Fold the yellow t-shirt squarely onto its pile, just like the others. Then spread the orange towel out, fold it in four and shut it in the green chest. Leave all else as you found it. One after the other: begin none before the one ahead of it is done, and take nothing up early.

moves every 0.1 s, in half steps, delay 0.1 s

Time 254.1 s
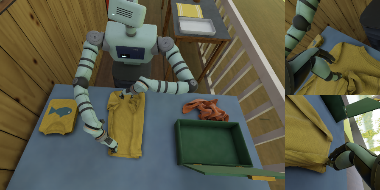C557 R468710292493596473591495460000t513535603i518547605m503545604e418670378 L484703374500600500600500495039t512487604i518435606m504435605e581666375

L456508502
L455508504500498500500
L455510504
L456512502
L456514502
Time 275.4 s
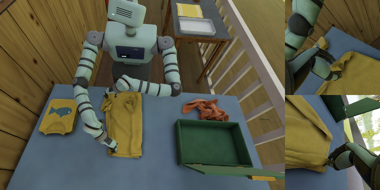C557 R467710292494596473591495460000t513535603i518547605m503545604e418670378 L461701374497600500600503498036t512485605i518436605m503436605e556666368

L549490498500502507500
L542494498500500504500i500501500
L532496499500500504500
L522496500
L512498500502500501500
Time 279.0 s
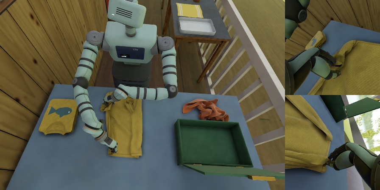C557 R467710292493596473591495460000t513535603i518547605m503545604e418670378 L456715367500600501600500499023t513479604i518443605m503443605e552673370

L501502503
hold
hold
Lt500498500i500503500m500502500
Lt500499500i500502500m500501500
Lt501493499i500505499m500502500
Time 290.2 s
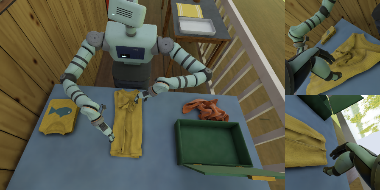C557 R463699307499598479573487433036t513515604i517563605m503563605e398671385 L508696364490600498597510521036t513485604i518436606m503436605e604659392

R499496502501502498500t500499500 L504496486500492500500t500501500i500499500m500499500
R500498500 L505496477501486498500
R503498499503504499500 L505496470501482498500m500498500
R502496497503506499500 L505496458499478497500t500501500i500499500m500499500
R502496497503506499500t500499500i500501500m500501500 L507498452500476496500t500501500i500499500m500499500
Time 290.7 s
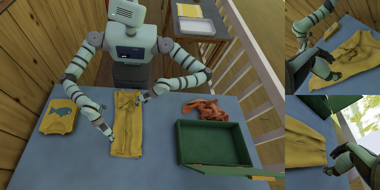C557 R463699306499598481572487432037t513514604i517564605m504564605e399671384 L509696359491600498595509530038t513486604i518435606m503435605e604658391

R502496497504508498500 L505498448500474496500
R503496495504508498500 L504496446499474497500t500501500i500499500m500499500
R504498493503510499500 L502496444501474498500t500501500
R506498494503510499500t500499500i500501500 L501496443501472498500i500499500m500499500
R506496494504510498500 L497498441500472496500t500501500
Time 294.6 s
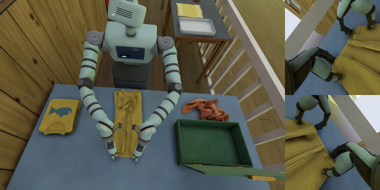C557 R470717291500600500526500403043t512511604i518567605m504567605e425671377 L503717288500600500536500593043t513489604i518433605m503433605e557667369

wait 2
L501498503
R500500504 L501500503
R500502504 L500500504
R500502504 L500500504
R500502504 L500502504
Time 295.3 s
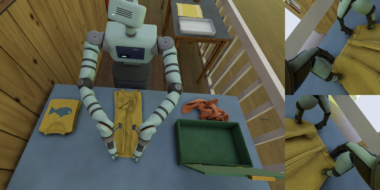C557 R470718291500600500526500403043t512511604i518567605m504567605e425671377 L504717288500600500536500593043t513489604i518433605m503433605e557667369

R498502503
R499502502
R501504503 L499498502
R500502504t501502500i500499500 L499500502t500498500i500502500m500501500
Rt502510500i500494500m500497500 L501502503t501490499i500506499m500504499
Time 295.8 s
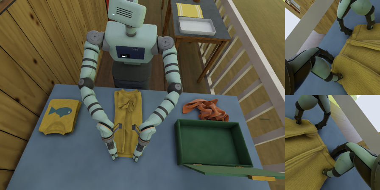C557 R471718291500600500526500404044t512511604i518567605m504567605e426671377 L503718288500600500536500593043t513489604i518433605m503433605e557667369

Rt502517498i500490499m500495499 Lt501483498i500511499m500506499
R498504503t502520497i500488499m500493499 Lt502481497i500511498m500506499
Rt502517496i500490498m500493498 L501500503t501485497i500509498m500506499
R498502503t501509498i500494499m500495499 L501500503t500493499i500505499m500505500
Rt500501500i500498500m500496500 L501500503t500500501i500501500
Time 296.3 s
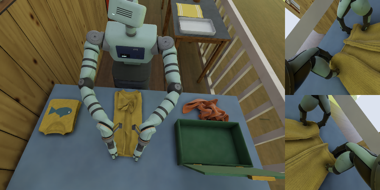C557 R471718291500600500526500404022t513525603i518557604m504562604e426672377 L504718288500600500536500593020t514474603i518444604m503438604e557668369

Rt500496502i500501501m500499501 Lt499504501i500499501
R498500503t499495502i500502501 L500500504t499504501
R498502503m500499501 Lt499505501i500499501m500501500
R498504503t499495502 L501500503
Lt500505502i500499501
Rt499494502 L501502503
Rt499492502i500503501m500502500 Lt500506502i500497501m500498501
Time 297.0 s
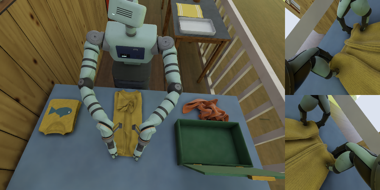C557 R470718291500600500526500403015t513528603i518555604m504557605e425672377 L503718289500600500536500593016t513473603i518445605m503443605e557668369

R498504503t499490502i500505501m500504500 Lt500508501i500495500m500496500
Rt499489502i500506501m500505500 L501502503t500509501i500494500m500496500
Rt500488502i500506501 Lt500510501i500494500m500497500
R498504503t500488501i500505500 Lt500510501i500495500
Rt500488501 Lt500509501
R498504503t500488501i500503500 Lt500509501
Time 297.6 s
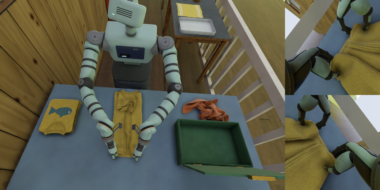C557 R470718291500600500526500403028t513521603i518562605m504562605e425672377 L503718289500600500536500593029t513480604i518438605m503439605e557668369

Rt500497501i500501500 L502500504t500503501
R497502505t501507500i500495500m500498500 Lt500494500i500504500m500502500
Rt501515497i500490498m500496499 L500502504t501485497i500508499m500504499
R498504503t501519495i500487497m500494498 L500502504t501480495i500512498m500506499
Rt501516495i500490497m500494498 Lt502482495i500510498m500506499
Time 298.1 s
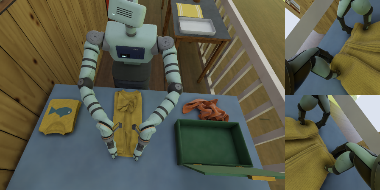C557 R470718292500600500526500403020t513526603i518556604m504559604e425672377 L504718289500600500536500593021t513475603i518442605m503441605e558668369

Rt501510497i500493498m500495499 Li499508498m500506499
R500500504t501505499i500496499 Lt500496499i499504499
R498502506t500501501i500498501m500498501 L502500504t500501501i500501500m500502500
Rt500499502i500500501m500499501 Lt499503502i500500501
Rt500496502i500501501 Lt499505502i500499501m500500501
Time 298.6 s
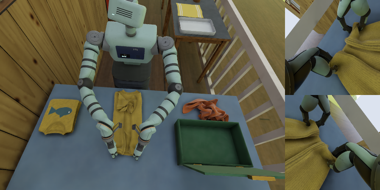C557 R470719292500600500526500404005t514535601i518551603m504555604e424672377 L504719289500600500536500593005t514465601i517448604m503446604e558668369

L501500503
Rt499494502i500502501m499500500 Lt499506502i500499501m500499501
Rt499492503i500504502m500501501 L502502504t499509503m500500501
R497504505t500498501i500500501m500499500 Lt499510503
Rt500505499i500496499m500497499 Lt499510503i501499501
R498504503t501507498i499494498m500496499 L501502503t499510502
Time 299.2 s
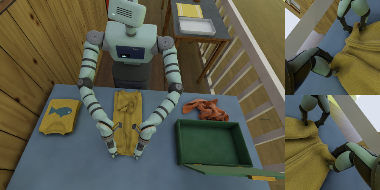C557 R470718292500600500526500404008t513533602i518552605m504555605e424672377 L504718289499600500536501593011t513470603i517447605m503446606e558668369

R498504503t501510496i499492497m500495498 Lt500504501m500501499
Rt501510496i499492497 Lt501494498i499505498m500504498
R498504503t501510496m500496498 L502502504t501486496i499510497m500506498
Rm500496499 Lt502482494i499512496m500507498
Lt501487495
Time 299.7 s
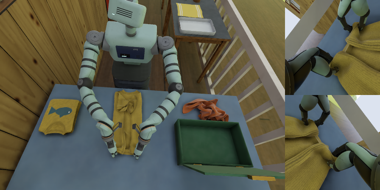C557 R470719292500600500526500404002t514536601i517550604m503552604e424672377 L504718290500600500536500593003t513467602i517451604m503450604e559668369

Lt501488495i500508497
R497504505i500492498 L500502504
Rm500496499 Lm501504499
R497504505t501510496i500491497 Lt501488495i499509497
R498504506
Rm500495498 L500502504t501487495
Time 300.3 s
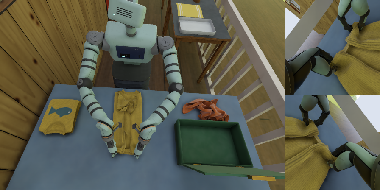C557 R470719293500600500526500404002t514536601i517550604m503551604e423673378 L504719290500600500536500593001t513466602i518451604m504452604e559668369

Ri500491497 Lm500504498
hold
L501502503
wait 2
R497496508 L501492506
R498484511498502499500t501511496 L502482511498498499500
R497470515 L502470516i500510496m500505498
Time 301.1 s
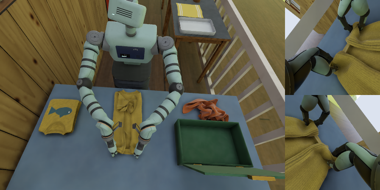C557 R470718293500600500526500403001t514536602i518550604m503551604e423673378 L504718290500600500536500593001t513465603i517451604m504452604e560668369

R498458522496500500500 L501458520496500500500
R499450528493500500500i499490497 L500448529493500500500
R498446532493500500500 L501446536491500499500
R500446538492500502500t501511495i499490496 L501448539491500499500
R500450540490500501500m501495499 L501450543490500501500
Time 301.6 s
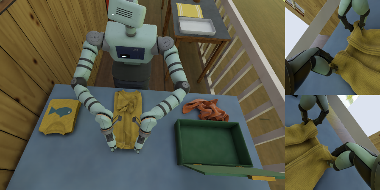C557 R470707299500600494525494403001t514537602i518550605m503550604e414672379 L505707296500600494535506593001t513466603i518451604m504452604e568664370

R499454542488500500500t501512495i500490496 L499452547489500502500
R500456545487500501500 L499456549487502501500
R499458549487500501500 L500460552487502499500
R500462552487500501500i499489496 L500462552488500500500
R497470548487500501500 L499468549487500501500
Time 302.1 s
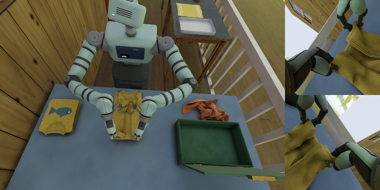C557 R470695310499598482525483405001t514537602i518550605m504550605e404671382 L505695308500598482536517592001t513465603i518451604m504452604e579660373

R499476542490500501500 L501476543490500501500
R500484533493500500500 L501484532493500500500
R499488523494500501500 L500488522496500500500
R499492513 L499492513497500501500
R498496506500500500500m500495498
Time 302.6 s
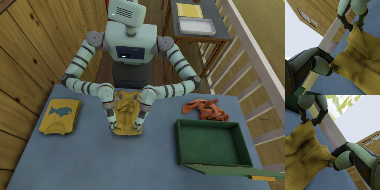C557 R470690320499596473526474407001t514537602i518550605m504550605e399672385 L505689318499596473535525590001t513465603i518451604m504452604e584659376

L501498503
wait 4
R502498501 L500498500
Le497494498
hold
hold
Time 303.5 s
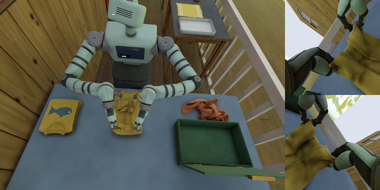C557 R470690320499596473526474407001t514537602i518550605m503550605e399672385 L505689318499596473535526590001t513465603i518451604m504452604e584658376

hold
B497500500
B486499500
B472498500
L500488514498500499500 B460497500
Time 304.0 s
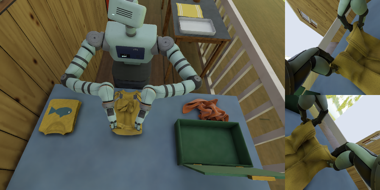C557 R470691321499596474526475407001t514537602i518550605m503550605e399672387 L505690319499596474535525590001t513465603i518451604m504452604e584658378

B450496500
B443496500
B441496500
B443496500
R499500497 B449496501
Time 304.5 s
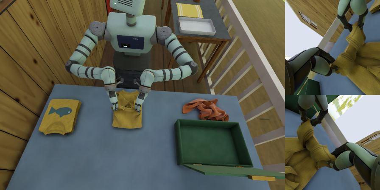C557 R469689351499596473526474407001t514537602i518550605m503550605e398672415 L504689349499596473535526590001t513465603i518451604m504452604e584658406

B458497501
B471498500
B485499499
hold
hold
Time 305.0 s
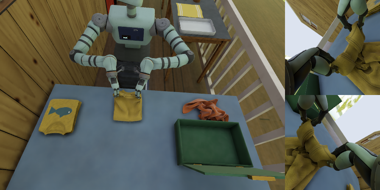C557 R469689371499596472526474407001t514537602i518550605m503550605e398672435 L504689369499596472535526590001t513465603i518451604m504452604e583658426

hold
hold
hold
hold
hold
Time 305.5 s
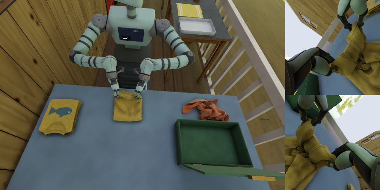C557 R469689370499596473526474407001t514537602i518550605m503550605e398672435 L504689368499596473535526590001t513465603i518451604m504452604e584658426

hold
hold
hold
hold
hold
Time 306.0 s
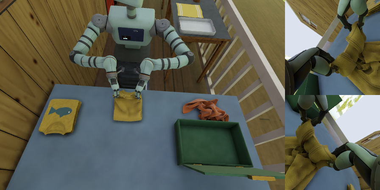C557 R469690370499596473526474407001t514537602i518550605m503550605e398672435 L504689368499596473535526590001t513465603i518451604m504452604e584658426

R499500509497500501500 L499500509497500501500
R499506516493500500500 L499506516493500500500
R499510523490500501500 L499510523490500501500
R500514529487500501500 L499514531487500501500
R501520536483500501500 L501524536483500501500
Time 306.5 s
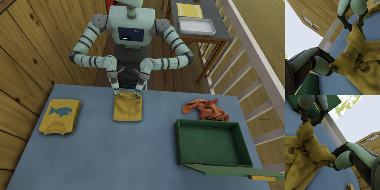C557 R469691372498595469526470408001t514537602i518550605m503550605e397674436 L504691370499595468535530589001t513465603i518451604m504452604e585660427

R498526539480500501500 L498528539480502501500
R498530539480500501500 L498530539480502501500
R500532538480500501500 L500532538480500501500
R499534535480500501500 L498534537480500501500
R499534535480500501500 L497536534481500500500e501542517
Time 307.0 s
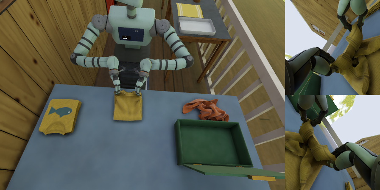C557 R469699382497588452526454415000t514537602i518550605m503550605e393684443 L504699380497588452535546582001t513465603i518451604m504452604e588671431

R499530531483500501500 L498532529483500501500e499536513
R499526523487500501500 L499526523486500500500e499532513
R499522516490500501500 L501520517488500500500e500524512
R500514512493500500500 L500512512493500500500
R499506509 L500506507
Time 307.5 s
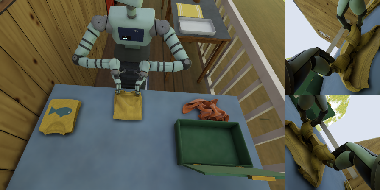C557 R469707388497580440527443423000t514537602i518550605m503550605e391692450 L504707386497580439535558574001t513465603i518451604m504452604e588681435

hold
hold
hold
hold
R499506502 L499506502
R499514502 L499514502
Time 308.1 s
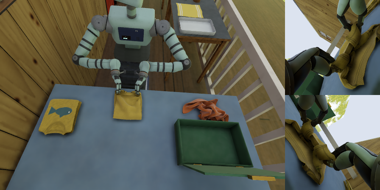C557 R469708389497579439527442423000t514537602i518550605m503550605e391693451 L504708387497579439535558573001t513465603i518451605m504452604e588682436

R499516502498500499500 L501516503
R502516501 L501516503
R502516501e500498500 L501516503
R499516502 L501516503
R499508502
